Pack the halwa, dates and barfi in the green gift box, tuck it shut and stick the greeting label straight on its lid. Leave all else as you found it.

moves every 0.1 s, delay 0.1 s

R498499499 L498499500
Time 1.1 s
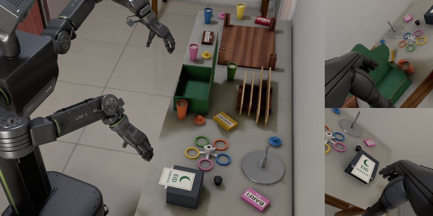C542 R484762486500600500592500460081t513490603i518589604m503590605r489590602l476588586e404705447 L501739600500600500408500540080t513510603i518411604m503410605r489410602l476412586e431708666

B503501503
B510503509
R500500500 B519507518
B529510527
B537513535
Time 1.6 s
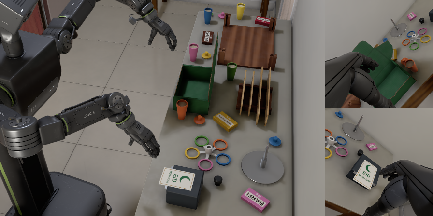C542 R491762490500600500593500463081t513490603i518589604m503590605r489590602l476588586e411706448 L504738605500600500407500537080t513510603i518411604m503410605r489410602l476412586e433708667

B544516541
B549519545
B552520549
B553520551
B553520550
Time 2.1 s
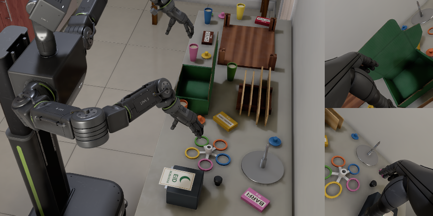C542 R530762512500600500598500479081t513490603i518589604m503590605r489590602l476588586e454706457 L523739628500600500402500521080t513510603i518411604m503410605r489410602l476412586e440708677

B551519548
B547518545
B542516540
B535513533
B527509525
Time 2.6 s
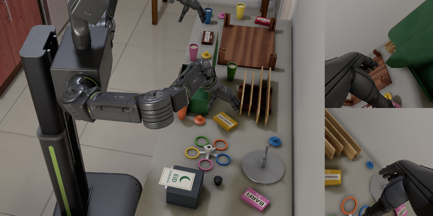C542 R563762542500600500600500496081t513490603i518589604m503590605r489590602l476588586e499705475 L537739654500600500400500504080t513510603i518411604m503410605r489410602l476412586e447709689

B518506516
B508503507
hold
hold
L498499501 B500500500
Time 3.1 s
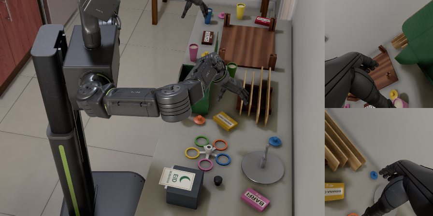C542 R569762549500600500600500500081t513490603i518589604m503590605r489590602l476588586e512705481 L539739660500600500400500500080t513510603i518411604m503410605r489410602l476412586e448709692

L505502510500500499500
L514505528499499497500e500511503
L521512552499499494500e500525506
L527522576501499491500e503536507
L531540595504500491500e508549508
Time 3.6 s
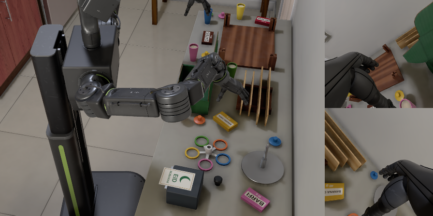C542 R570762549500600500600500500081t513490603i518589604m503590605r489590602l476588586e512705482 L544741671504600499400504499080t513510603i518411604m503410605r489410602l476412586e448712693

L533561604508501493500e517554505
L532580601514503497500e526557501
L530591588519506501500e534553496
L526590571523509504500e539544492
L523579553524510505500e539536489
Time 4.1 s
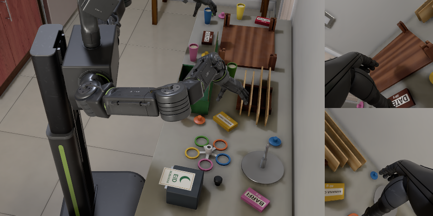C542 R570762549500600500600500500081t513490603i518589604m503590605r489590602l476588586e512705482 L557767710510599511401509504080t513510603i518411604m503410605r489410602l476412586e455732695

L518560537522510506500e536525489
L512540523517508505500e527516491
L506521512511505503500
hold
L500502501
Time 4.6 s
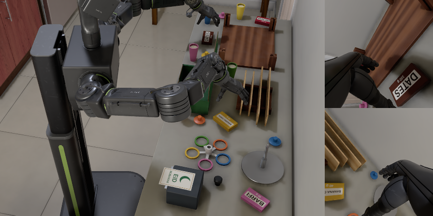C542 R570762549500600500600500500081t513490603i518589604m503590605r489590602l476588586e512705481 L563787724506594532401500516080t513510603i518411604m503410605r489410602l476412586e467742692

hold
hold
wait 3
L498497498
hold
hold
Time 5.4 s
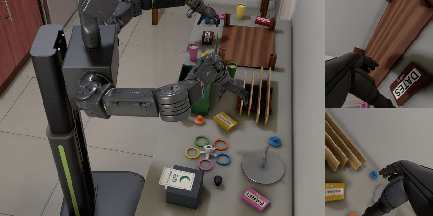C542 R570762549500600500600500500081t513490603i518589604m503590605r489590602l476588586e512705481 L563788724506594534401500517080t513510603i518411604m503410605r489410602l476412586e467742691

hold
R499501494500499500500t500501501i500499501m500498500r500498500l500499501 Lt500499500i500501500m500502500r500502500l500501501
R499503487499497500500t500505501i500495501m500495500r500495500l500497502 L499500499t500496501i500505501m500505500r500505500l500503502
R500508476499493499500t500504501m500495500r500495500 L499502498t500495501i500506501m500505500r500505500
R501511465498490499500t500506501i500497500m500495500r500495500l500497502 L499503498t500495501i500505501m500505500r500505500l500503502
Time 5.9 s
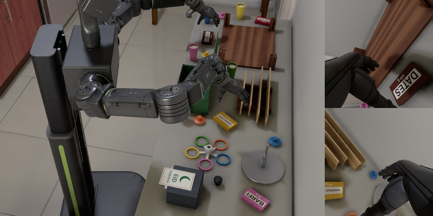C542 R570763547500600499600500502080t513493604i518584606m503586605r490586602l476586587e511706480 L563788724506594534401500517080t513508604i518415605m503414605r490414602l476414587e467742691

R501516453498487499500i500500499m500496500r500496500l500497502 L498505498t500492501i500503500m500501500l500503501
R501519444497484499500i500502499e475514458 L498505498t500482501i500508501m500503500l500502501
R502521438497483498500i500503498 L498506499t500495501i500502500m500502500
R502521435496482498500 L499505499t500505499i500498500m500501500l500501501
R503522434496482498500i500504498 L499504499l500501500
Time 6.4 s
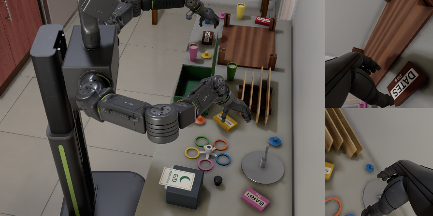C542 R571770528502600496598499522070t513498605i517579607m503582605r490582602l477581589e504711466 L563790724506594534401500517063t513495606i518422606m503418605r490417602l476417588e467743691

R504522434496481498500t500507501m500498500
R506522435497481498500t500500499i500506498m500499500e474517474
R509522436497481498500t500498499i500503498 Ll500498499
R513523436496482498500i500503498m500501500
R516523437496482498500t500498500
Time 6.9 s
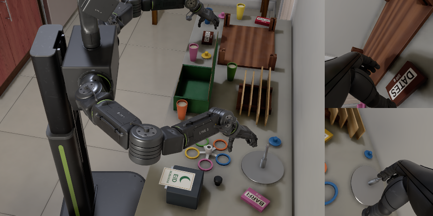C542 R574779502506600492589499546069t513498604i517580607m503581605r490582602l477581589e492718452 L563791724506594534401500517072t513503604i518418606m503418605r490417602l477420590e467743691

R519523437496481498500
R520522439496481497500i501503498
R518521444496483497500t500505501i501506499m500499500
R515518452497485497500t500517501i500499500m500495500
R511514464497489498500t500499500i500503498m499500500
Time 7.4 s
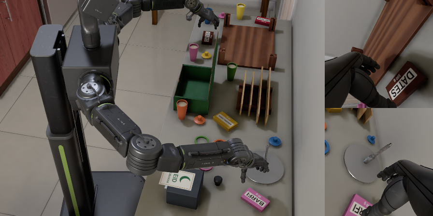C542 R582788478510599490575500567068t513500605i518581607m503581605r490582602l477581589e490727450 L563791724506594534401500517072t513503604i518418606m503418605r490417602l477420590e467743691

R507509475498492498500i500502498m500502500
R504505486499495499500t500491499i500505498
Ri500504498
Ri500504498
Ri500504498
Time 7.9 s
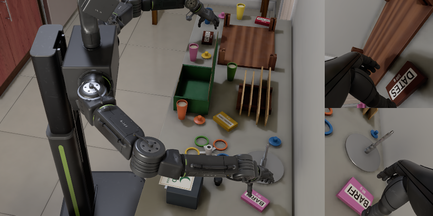C542 R585791470512599489568500573070t512498605i517579607m503581605r490582602l477581589e493732452 L563791724506594534401500517072t513503604i518418606m503418605r490417602l477420590e467743691

Rt500510501i500503499m500497500
Rt501521501i500497501m500494500
Rt501529499i500492501m500492500
Rt500491499i501504498m500503500
R499499499i501506498
hold
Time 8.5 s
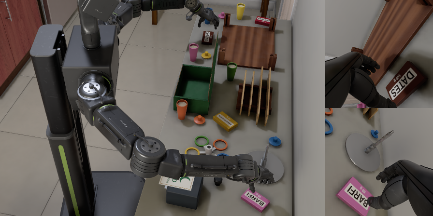C542 R585791470512599489568500573045t513518605i517574608m503576605r490582602l477581589e493732452 L563791724506594534401500517072t513503604i518418606m503418605r490417602l477420590e467743691

hold
hold
R499503500499500500500t500502500i500499500m500497500r500497500l500498501 L499503500t500497500i500501500m500503500r500503500l499500500
R499507500t500502500i500501500m500499500 L499508500i500499500m500501500r500504500
R500516499t500507501i500498500m500498500 L500516500t500492501i500503500m500502500
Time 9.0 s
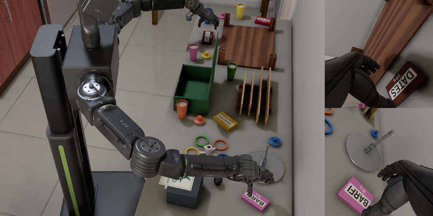C542 R585792470512599488568500573068t513499605i518580606m503580605r490580602l477580590e493732452 L563792724506594534401500517070t513501604i518419606m503419605r490419602l477421590e467743691

R500523499t500501500i500497500m500498500r500499500e508507506 L500523500t500499500m500502500
R501529499t500502500i499500500m500499500e509511508 L500528500501500500500t500496500i500501500
R501530499t500498499i500501499m500499500 L500529499t500502500i500501500
R500528499t500499500i500501500 L499527500
R499524500t500505500i500497500m500498500 L499523499
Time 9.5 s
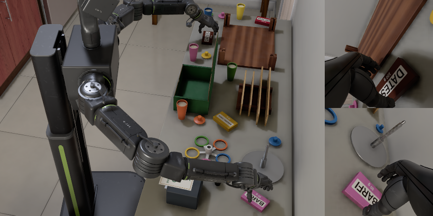C542 R586801469512599488568500573065t513502605i518580605m503578605r490579602l476579590e495735454 L563801724506594534401500517064t513498605i518421606m503421605r490421602l477421590e469746690

R499517500t500499500i500498500m500499500 L499518499
R499512499 L499512499
hold
R499503500
hold
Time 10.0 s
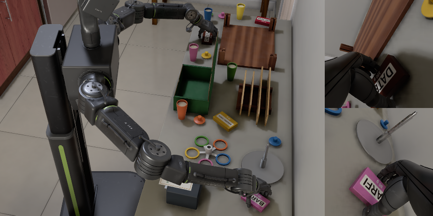C542 R586808469512599488568500573064t513501605i518578605m503577605r490579602l476579590e496739456 L563808724506594534401500517065t513499605i518422606m503421605r490421602l477421590e470749689

Rt500502500i500498500m500497500r500497500l500497501 Lt500499500i500501500m500503500r500503500l500503501
Rt500508500i500492500m500492500r500492500l500492502 Lt500493500i500506500m500508500r500508500l500509501
Rt500511500i500489500m500489500r500488500l500489501 Lt500490500i500510500m500512500r500512500l500505501
Rt500501500i500501500m500499500r500494500l500496500 Lt500490500i500510500m500505500r500505500l500504500
Rt500504500i500501500m500500499r500497500l500499500 Lt500501500i500497500m500499500r500501500l500499500
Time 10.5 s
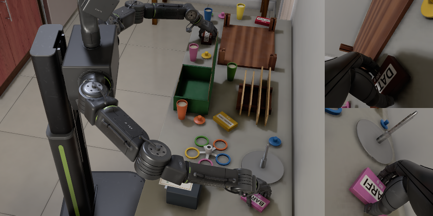C542 R586808469512599488568500573051t513507605i518570606m503570605r490569602l477569592e496740456 L563808724506594534401500517052t513494605i518429606m503429605r490431602l477429592e470749689

Rt500509500i500498500r500499500 Lt500496500i500497500m500499500
Rt500512500i500494500m500498500 Lt500491500i500501500m500501500
Rt500510499r500498500
Rt500511499i500494500m500495500l500497500 Lt500490499i500506499m500506499r500502500l500503500
Ri500493500m500494500 Lr500503500
Rl500497500 Lt500490499i500507500m500507499r500504500l500503500
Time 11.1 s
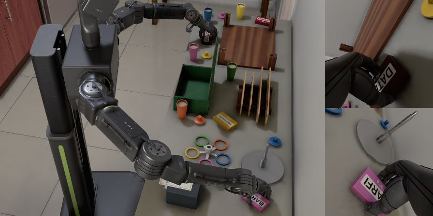C542 R586808469512598488568500573050t513509605i518571606m503571605r489570602l477569592e496739456 L563808724506594534401500517051t513491605i518427606m503427605r490430602l477429592e470749689

Lt500489499i500507500m500507499r500504500l500503500
Rt500512499
Lr500502500
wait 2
R499497500 L499497500
R499494500 L499493500
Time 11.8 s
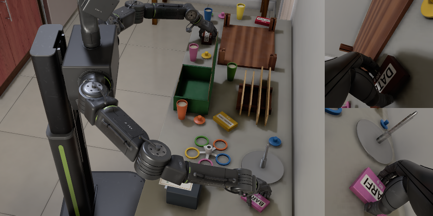C542 R586808469512598488568500573049t513508605i518570606m503570606r489569602l477566592e496739456 L563808724506594534401500517049t513491605i518429605m503429605r490434602l477433592e470749689

R499487500 L499486500
R498478499 L498477499
R496468499 L497467497500501500500
R492461498500501499500 L496459493500503500500
R483459496500504500500 L493456485500506500500
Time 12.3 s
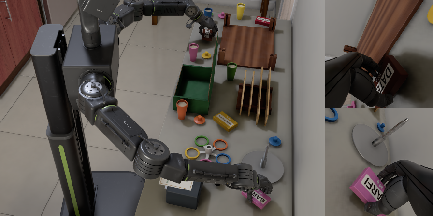C542 R586801469512598488568500573049t513509605i518570606m503570606r489568602l477566592e495737454 L563800724506594534401500517048t513491605i518428605m503432605r490435602l477433592e469747690

R473460494500506500500 L490458475500510500500t500487499i499508500m500503500r500502500l500501500
R459465491500509500500t499512499m500495499r500498500 L486464463500515500500i499510499m500503500l500502500
R448471489500511500500 L482470454500520500500
R440476487500513500500 L480474447499523500500t502489498i500511499r500502500
R436478487501514500500 L478477443499524500500
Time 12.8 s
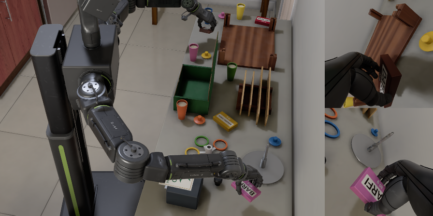C542 R572787466512598486575501566049t513509605i518570606m503570606r489568602l477566592e482729445 L559786712512593533406500534044t512489605i518427605m503436605r490437602l477435592e461738693

R434479487501515500500 L479480441499525501500
R433480487501515500500 L479483440499525501500
R433481486500515501500e430513492 L480487440499525501500
R434481486500514501500e431519497 L480492439499525500500
R439482487500513501500e437520501 L481496438499525500500
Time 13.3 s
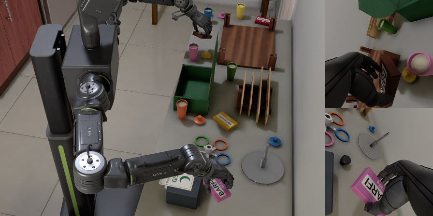C542 R546779460509598484587500549049t513509605i518570606m503570606r489567602l477566592e454730437 L552779688522594527423499563044t513489604i518428605m503436604r490438602l477435592e453730695

R447484489500512501500e446520504 L482498438499526500500
R459489492501509501500 L483500437499526500500
R471492494500506501500 L484502437499526500500
R483495497 L484502437499525500500
L484502437499525500500
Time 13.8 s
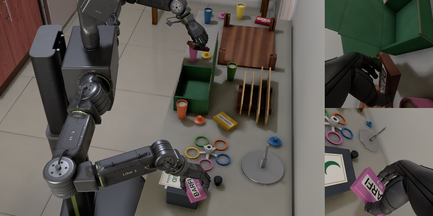C542 R529773457507598483593500537049t513509605i518570606m503570606r489567602l477566592e434737438 L546778663530594518449499586044t513489604i518428605m503436604r490438602l477435592e451729695

L483501438500525500500
L483501437500525500500e520517497
L483501438500525500500
L485500438499525500500
L488501439499525500500
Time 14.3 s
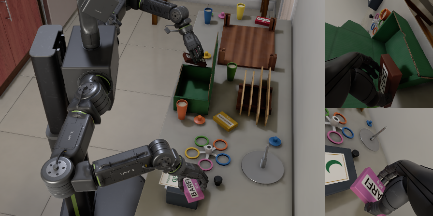C542 R528773456506598483593501537049t513509605i518570606m503570606r489567602l477566592e432737438 L540779638534594508481499598044t513489604i518428605m503436604r490438602l477435592e457735694

L492501440499525500500
L498501446500523500500
L503500453500520500500
L506499464500515500500
R498499500 L506499475499511500500
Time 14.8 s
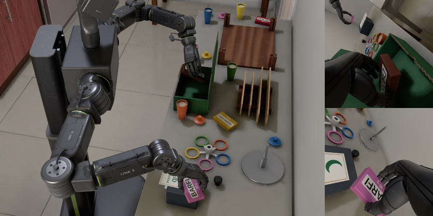C542 R528773456506598483593501537049t513509605i518570606m503570606r489567602l477566592e432737438 L539780616534594497512499599044t513489604i518428605m503436604r490438602l477435592e472747689

L504499486t502489499i498511499
hold
L500499498
hold
hold
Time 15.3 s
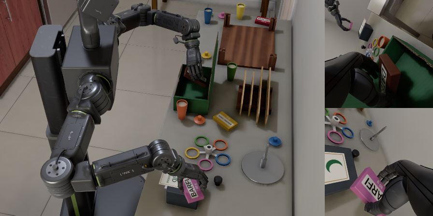C542 R527773456506598483593501537049t513509605i518570606m503570606r489567602l477566592e431737438 L540780610534594493519500598045t514489604i517428605m503436604r490438602l477435592e479751685

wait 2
R499499501 L499500501
L499500503
hold
Lt500489499i501510500
hold
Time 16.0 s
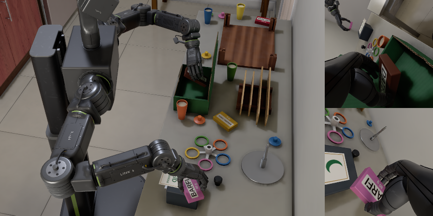C542 R527773456506598483593501537049t513509605i518570606m503570606r489567602l477566592e432737438 L540780611534594493519500598045t514489604i517428605m503436604r490438602l477435592e479751685

hold
L499502500501500501500
L499505501501500503500
L499511501501500506500
L498517501502500508500
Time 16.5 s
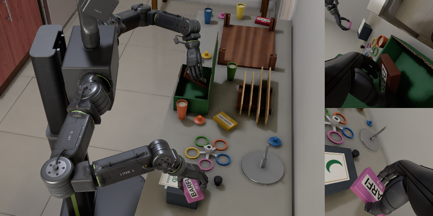C542 R527773456506598483593501537049t513509605i518570606m503570606r489567602l477566592e432737438 L540781611532595494519500598044t513489604i518427605m503436604r490438602l477435592e479751684

L498523501502500511500
L497528502503500513500
L497529502503500513500
L498528502502500512500e509505493
L498525501502500508500e508500495
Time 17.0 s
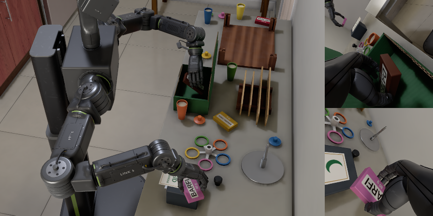C542 R527773456506598483593501537049t513509605i518570606m503570606r489567602l477566592e432737438 L540792612517599497520500598044t513489604i518427605m503436604r490438602l477435592e482755682

L499522501501500505500e505499497
L498519501
L498517501
L499516501
L499516501t501488499i499512499m500501500r500502500l500501500
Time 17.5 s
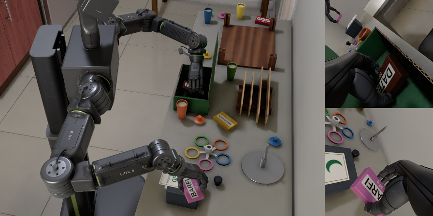C542 R527773456506598483593501537049t513509605i518570606m503570606r489567602l477566592e432737438 L539800612511599498520500598038t513485604i518432605m503437604r490438602l477435592e484756680

L499515501t499505501i500499500m500497501r500496500l500497500
L499513501r500495500
L499509500
L499499501t499506500
hold
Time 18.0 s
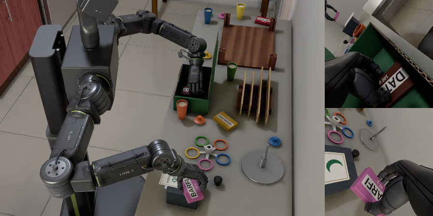C542 R527773456506598483593500537049t513509605i518570606m503570606r489567602l477566592e432737438 L539804612511599498520499598037t512484604i518434605m503434605r490434602l477432592e483757680

Lt501506500
hold
Lt501504501
Rt501512499i499494499m500495498
R500499501 L499498500t500503501i500498500m500498500r500498500l500498500
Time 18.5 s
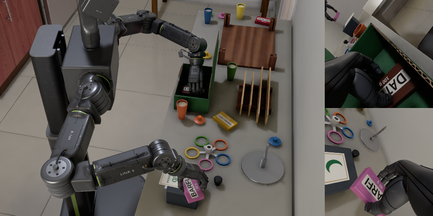C542 R527773456506598483593501537049t513509605i518570606m503570606r489567602l477566592e432737438 L539804612511599498520500598043t513490605i518434605m503434605r490434602l477432592e483757680

R506499503500499500500 L499496500
R513499506500498500500 L499491501t500500499i500499500m500499500
R525499510500497500500 L499483501t500498499
R535499514500495500500 L499474501t500502499i500496500m500496500r500496500l500497500
R542499516500494499500 L500463502t500503500
